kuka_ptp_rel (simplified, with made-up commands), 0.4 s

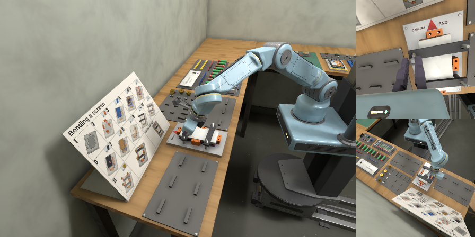R joints -30 53 14 57 -54 69 -135, 672 379 82, 41 -8 -91, -19 -98 0, 14. Torso joints 425. Base. Camera 582 1012 619, 15 -79 -60, -99 -17 -3

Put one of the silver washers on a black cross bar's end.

PTP_REL {A1 -0.05, A2 0.21, A3 -0.04, A4 -0.02, A5 -0.03, A6 -0.19, A7 0.18}
GRIP(11.6)
